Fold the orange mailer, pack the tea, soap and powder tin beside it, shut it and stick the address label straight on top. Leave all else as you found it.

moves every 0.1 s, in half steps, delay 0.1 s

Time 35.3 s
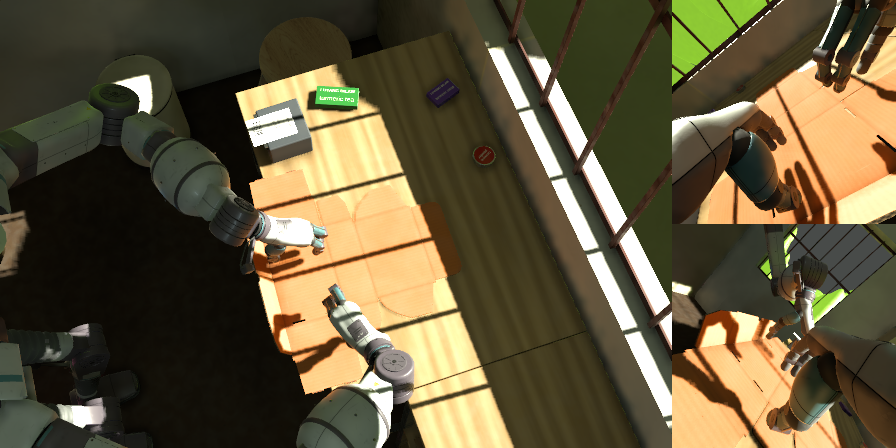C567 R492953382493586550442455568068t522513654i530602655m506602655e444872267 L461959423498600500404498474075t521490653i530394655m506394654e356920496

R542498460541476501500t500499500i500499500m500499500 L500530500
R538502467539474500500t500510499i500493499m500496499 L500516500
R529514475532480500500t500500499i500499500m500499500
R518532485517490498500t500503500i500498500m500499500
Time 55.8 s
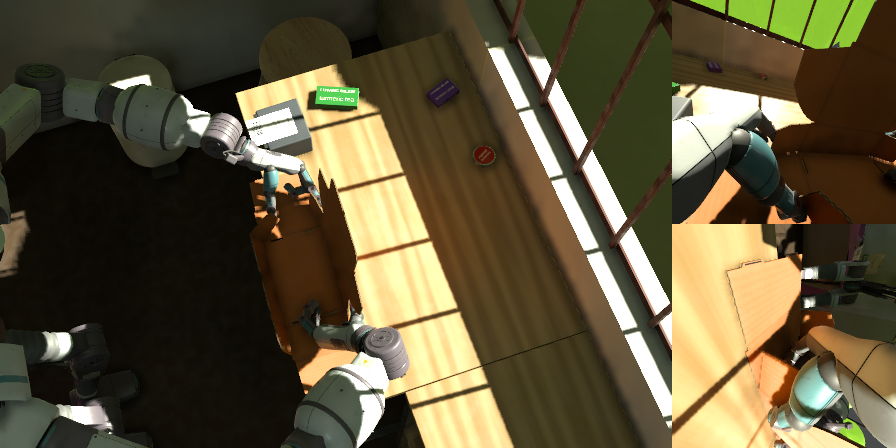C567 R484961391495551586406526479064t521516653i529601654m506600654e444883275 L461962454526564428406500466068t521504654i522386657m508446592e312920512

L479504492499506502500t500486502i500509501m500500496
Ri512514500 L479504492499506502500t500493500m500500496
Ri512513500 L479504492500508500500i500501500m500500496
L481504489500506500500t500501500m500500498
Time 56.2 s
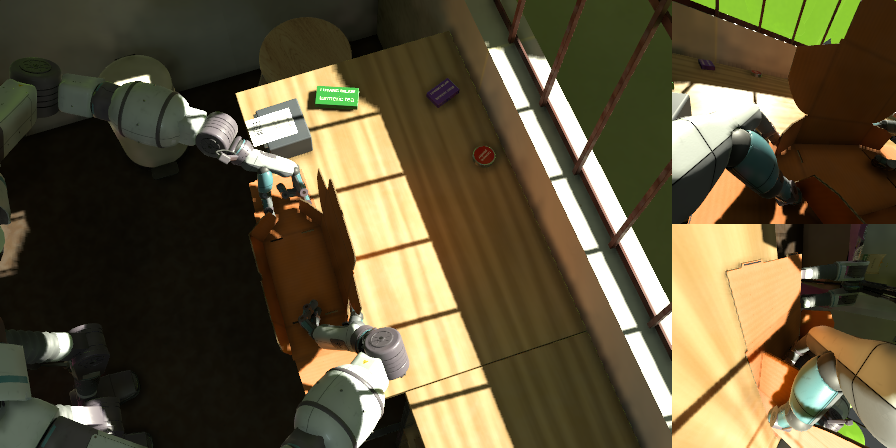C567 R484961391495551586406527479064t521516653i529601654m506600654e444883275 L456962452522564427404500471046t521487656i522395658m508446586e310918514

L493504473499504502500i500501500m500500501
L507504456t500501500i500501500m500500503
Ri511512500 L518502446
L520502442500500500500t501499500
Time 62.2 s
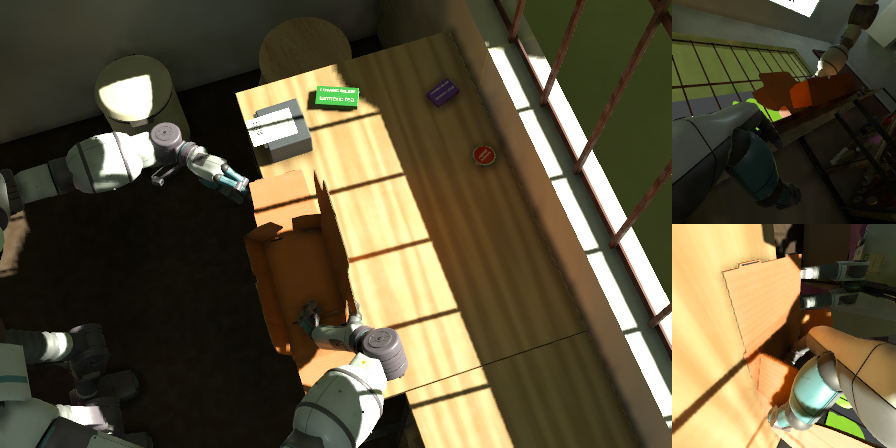C567 R483961391495550586406527479063t521516654i530599655m506600654e443883274 L425988475571557460450582528044t521486654i521398655m508446593e277958463

hold
Rt500504499
Ri510517500
hold
L502496501500502500500
L500464507501504503500e490482533
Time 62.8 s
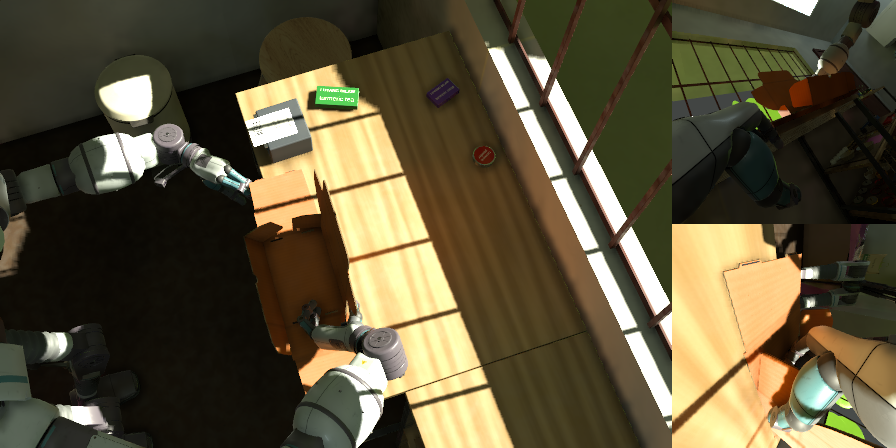C567 R483961391495550586406527479063t521516653i530599655m506600654e443883274 L426988474571558460450582528044t521486654i521398655m508446593e278958462

L502432513503508506500e484468560
L508416510505512507500e494460573
L517418503505516507500e510458573
Rt499505500 L523420497502518508500e523458571
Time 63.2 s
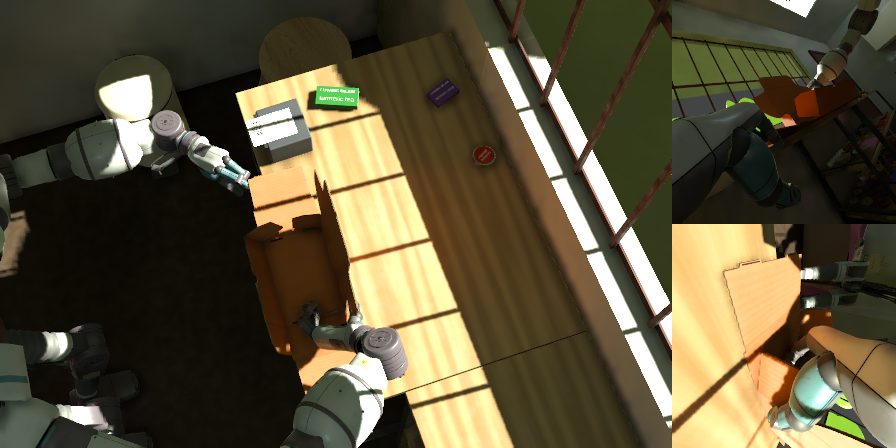C567 R483961391495551586406527478063t522516653i530599655m506600654e443883274 L426976475567561457449579533044t521486654i521398655m508446593e276953473

L522432490497514510500e522466557
Ri509517500 L517458480484496512500e497488517
L509482466471478513500e470508480
L505496456463468516500i501499499e455516462
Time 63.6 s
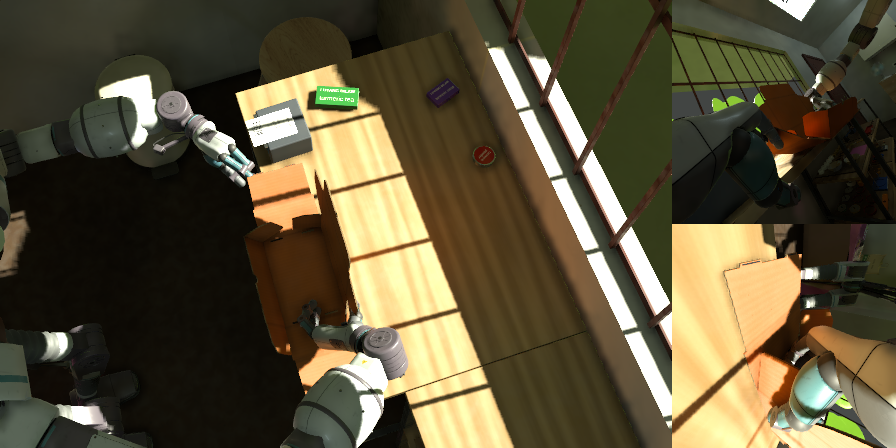C567 R483961391495551586406527478063t522516653i530600655m506600654e443883274 L430961473560563451446577534044t521486654i521399655m508446593e279946484

Ri510518500 L506496457463466516500
L505498459465466517500
L505498459465468517500
L505498459465468517500e464482507
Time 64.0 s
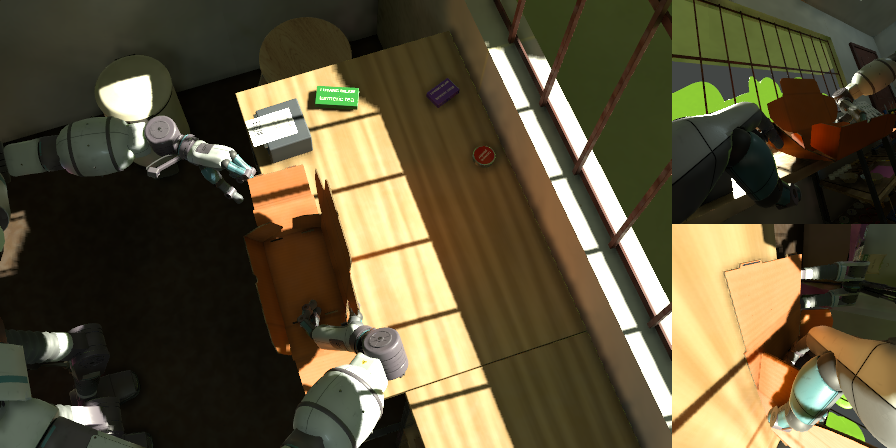C567 R483961391495551586406527478064t521516653i530600655m506600654e443883274 L431960464564558449433574499044t521486654i522398654m508446593e270947478

L505498459466468515500e474462540
L507496460468470516500e494434582
L508494463471474518500i500500501e520412612
Rt499505500 L511490462471476522500e548402621
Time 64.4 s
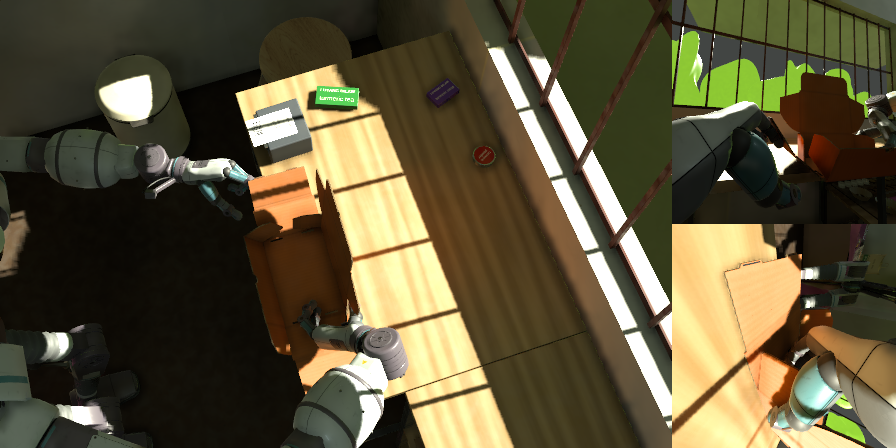C567 R483961391495551586406527478064t521516653i530600655m506600654e444883274 L432958455569552450429562466044t521486654i522398654m508446593e265939487

L513490459468478527500e567408607
L515492458467480532500
Ri510518499 L517490459467482532500i500501500
L516492465473488526500
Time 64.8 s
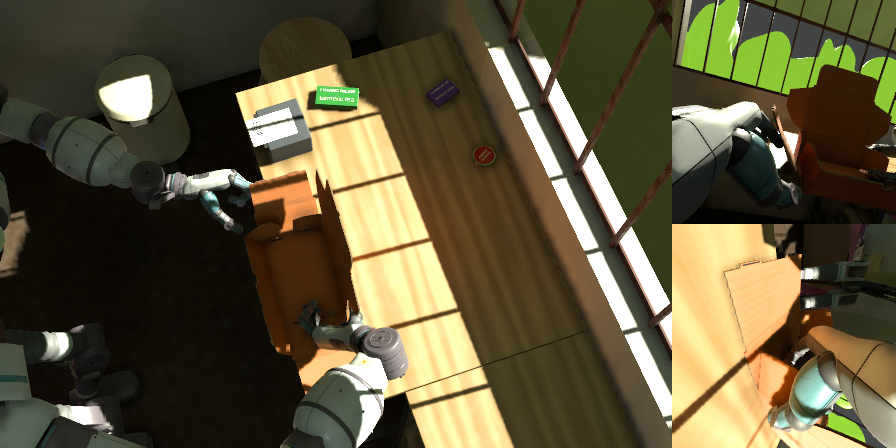C567 R483961391495551586406527478064t521516653i530600655m506600654e443883274 L434955447568552449428537441045t522486654i521397655m508446593e277922508

L517496475483494518500
L519498483488498512500
L520496486488498509500i500501500e536488514
L519496483488500509500e550466529
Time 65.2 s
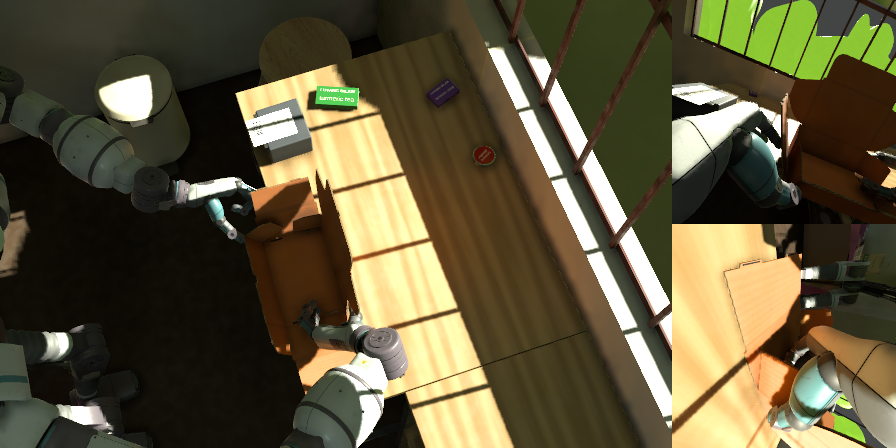C567 R483961391495551586406527479064t521516653i530600654m506600654e443883274 L436954441564553445428517432044t521486654i521398655m508446593e286919512

L520498486488500509500e564444542
L526498495490504508500i501501500e567434544
L532500500493510505500e564436537
L537500501496516502500t500499499e556442531
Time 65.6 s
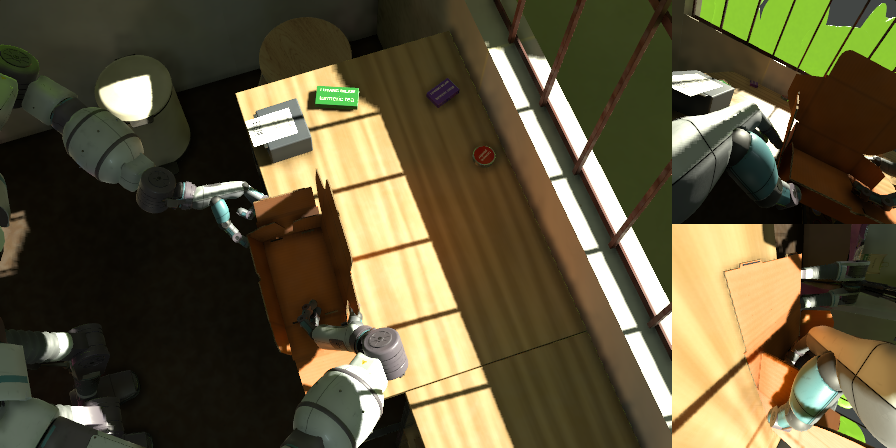C567 R483961391495551586406527479064t521516653i530600654m506600654e443883274 L440953438562552441428507431044t521487654i521398655m508446593e298910519

Rt498505499i510517500 L535500500499524497500e542456520
L529500498502526497500e530470513
L517502498503518499500t501498500
Lt501498500
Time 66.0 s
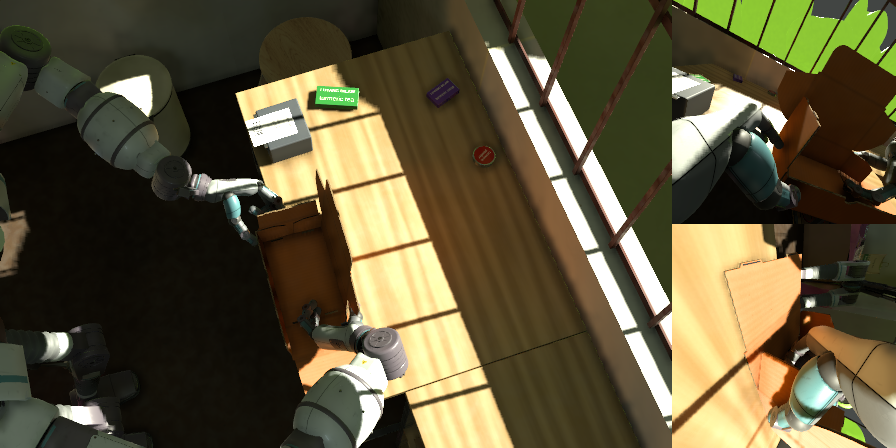C567 R483961391495551586406527479063t521516653i530600654m506600654e443883274 L446952438553550432419507442045t521487653i521398654m508446593e307900523

hold
Ri511517500 L506502494
L506502494500502496500
L504500493500502484500i502501500e484528488
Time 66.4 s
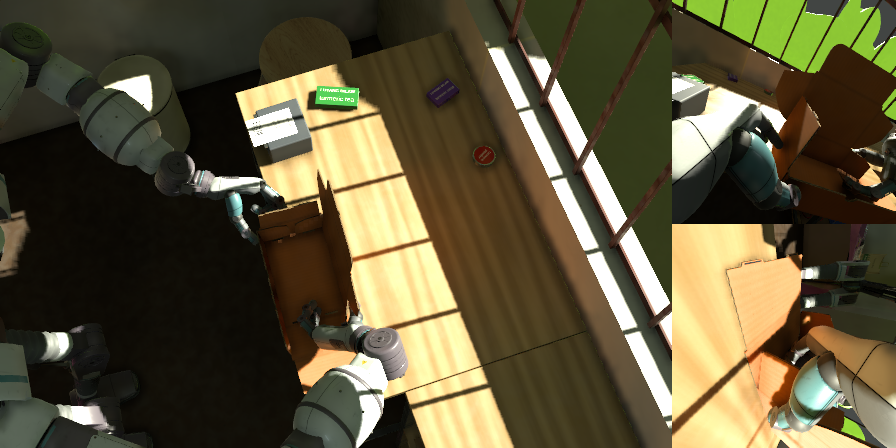C567 R483961391495551586406527479064t521516653i530600655m506600654e443883274 L446952438552551431418507444045t521487653i520398654m508446593e308899524

Rt498505500 L501498494498504471500t501497501e469548477
L499498495499504467500e462560471
L498498492499502467500i503503501
L500498493499502467500e453584449
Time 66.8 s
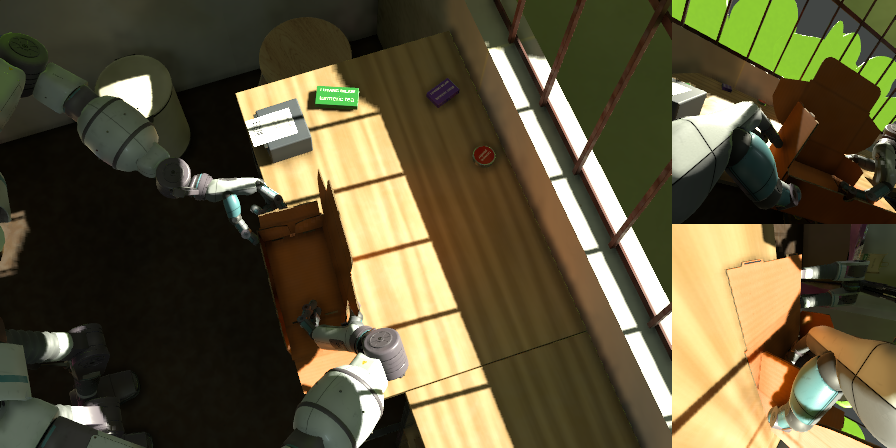C567 R483961391495551586406527479063t521516653i530600655m506600654e443883274 L446951438558542430419521445045t521486653i521396654m508446593e302907521

L500498493498502468500e450590438
L501500494497504473500i503505501e456586437
L502502497498504476500i502505500e472564449
L503502495498504476500t500498499
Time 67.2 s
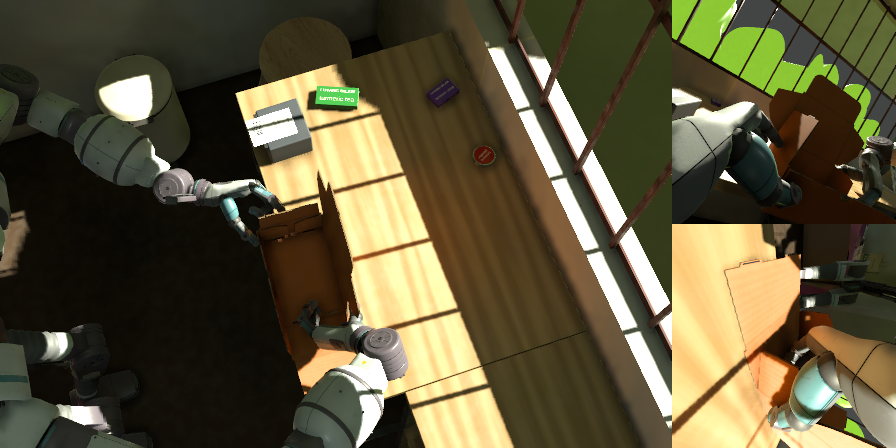C567 R483961391495551586406527479063t521516653i530600655m506600654e443883274 L445949437565528429425537446045t522486654i522396655m508446593e293923510

Rt498505500 L505500491494506471500
L505500487491512467500i501504500
L512502479492522482500
L521504473491530504500t500497500
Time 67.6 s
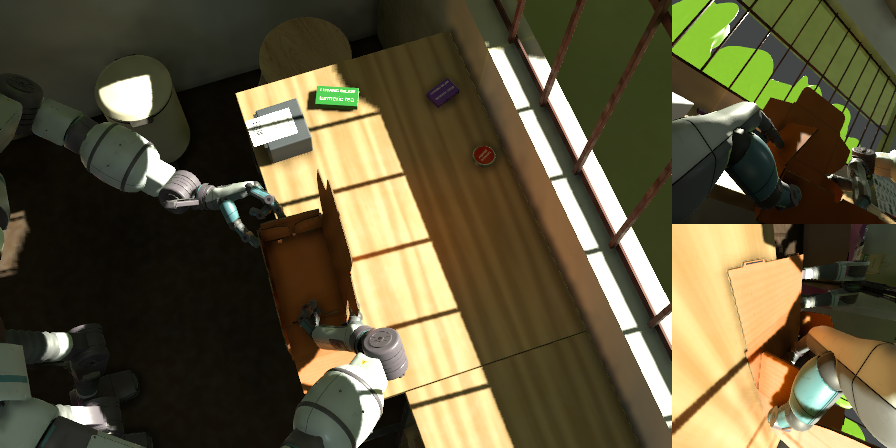C567 R483961391495551586406527479064t521516653i530600655m506600654e443883274 L445948436566512426431550448044t521487653i522398655m508446593e297925508

L522506478495524525500t500497500i500504500
L518512485499512537500
L512510491505504535500
L510510494510500527500
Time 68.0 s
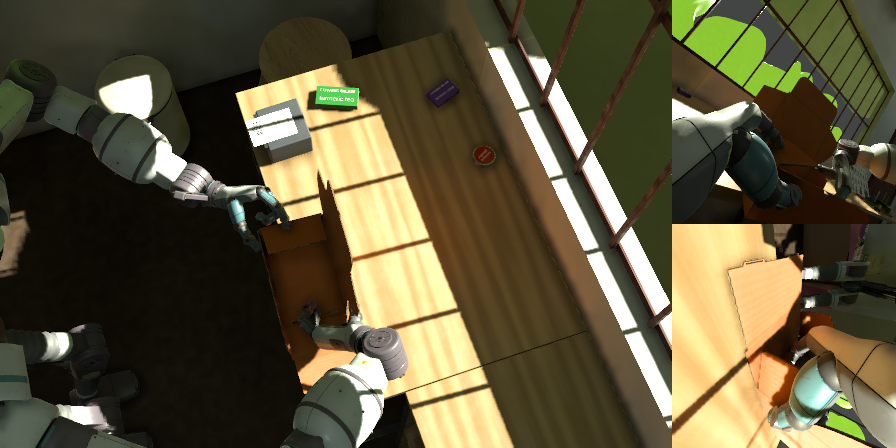C567 R483961391495551586406527479064t521516653i530600655m506600654e443883274 L447949432552516416419539457043t522486653i523400655m508446593e304919513

L510508494513500521500i498501499
Rt498505499 L508506491513500521500i498499500
Ri510518499 L505504491513500517500t499497501i498498500
L502506497514498515500i498497500e442624381
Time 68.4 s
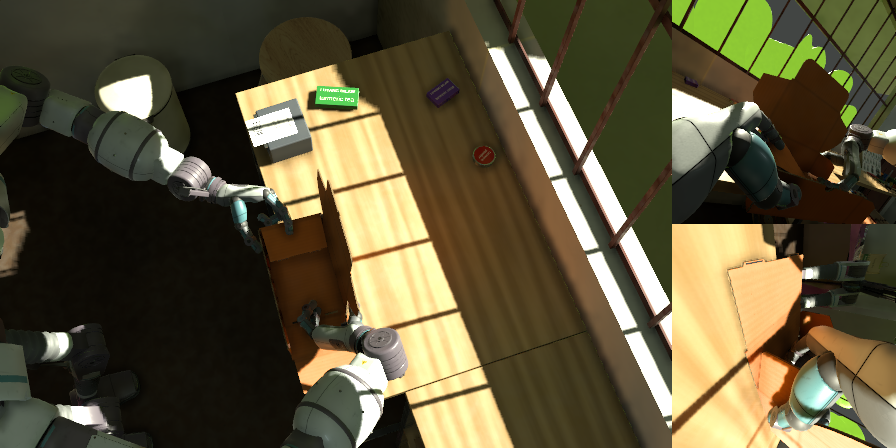C567 R483961391495551586406527479064t521516653i530600655m506600654e443883274 L449950431548531418413527460042t522486653i522402654m508446591e299925509

L504508500515496514500
L504510500515494514500t500498500i498497500m500500502
Ri510518500 L506510501520494517500m500501502
L506508501529494522500t500499500i497496500
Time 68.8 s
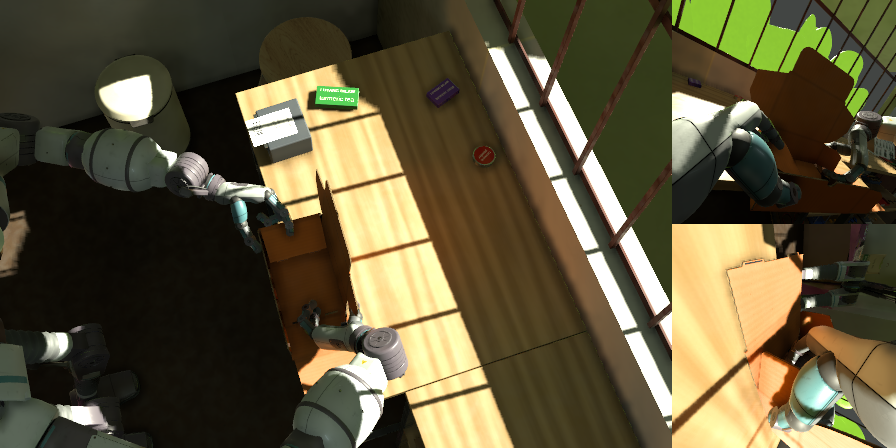C567 R483961391495551586406527479064t521516653i530600654m506600654e444883274 L448951431545544422411524462041t522485654i522400655m508445592e292942491

L509504501536496526500t500499500m500501503
Rt499505500 L509502501537496528500
L508502502530494524500t501500499i497495499
Lm500499502
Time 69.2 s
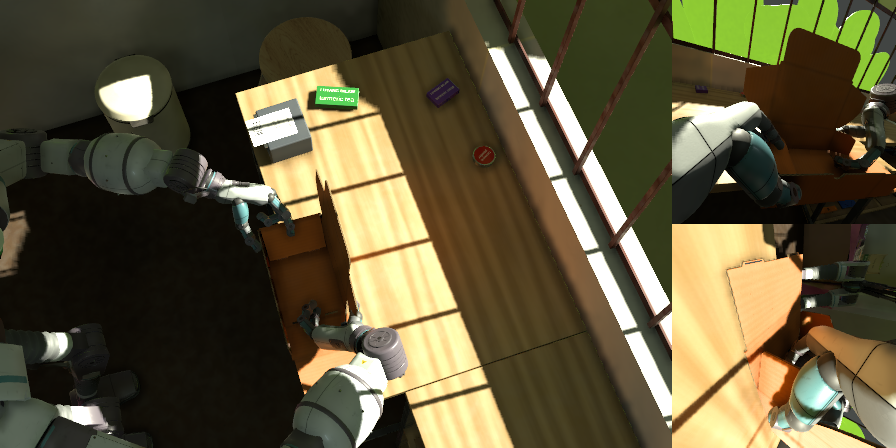C567 R483961391495551586406527479063t521516653i530600654m506600654e443883274 L448951431537567435408518465041t522485654i522401655m508447593e297947486

Li497494499
Lt501500500
Li498493500
Ri510518501 L505506507507508509500
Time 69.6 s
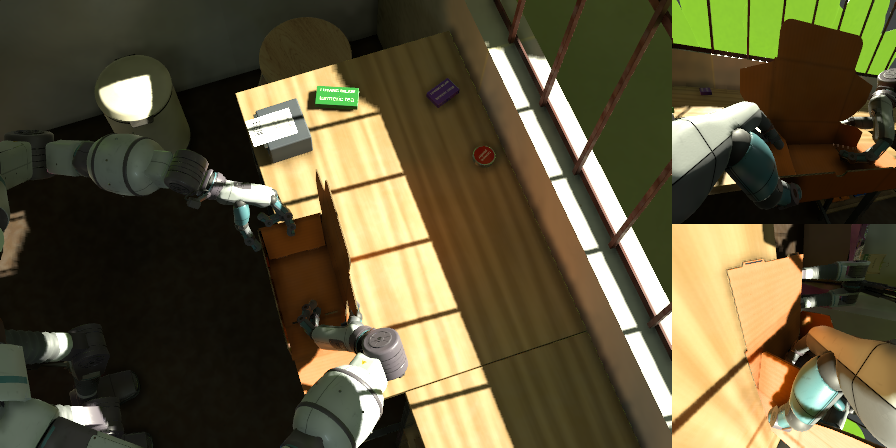C567 R483961391495551586406527479063t521516653i530600654m506600654e443883274 L448951431535572440408515465042t523485653i521400654m509446593e300948485

L503504511516522516500t499500500i498493500
L501502514525534521500t498500500
L499502518530538520500m500500499
Ri511519499 L500502516532538516500
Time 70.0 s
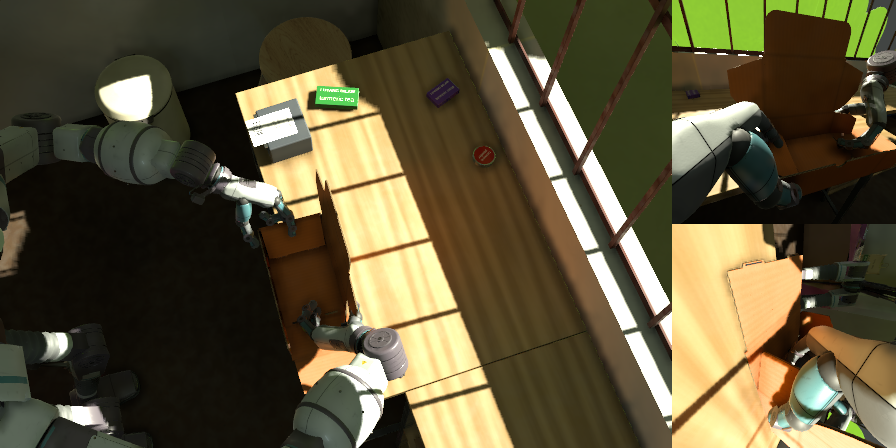C567 R483961391495551586406527478063t521516653i530599656m506600654e443883274 L447951432520581445403510480045t523486653i521395654m508446594e307940495

L501502514534538509500i498500500
L504504514536538505500i499502500m500500499
L505506512537538503500i499504500
Ri511519498 L506506510532538500500t500496500i500503500
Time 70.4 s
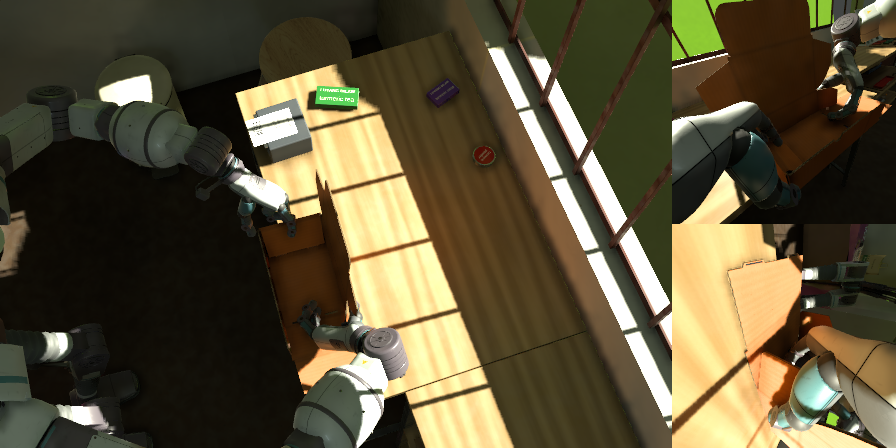C567 R483961391494551586406527478063t521516653i530599655m506600654e444883274 L446951435502593464401505510046t521486653i520392654m508446593e320929504

L507508511524538498500t500495500i501507500
Rt499504499 L508508510518538497500i501510500
L511510509512538495500t500496500i501513500
L513510510510540494500t500497500i500500501
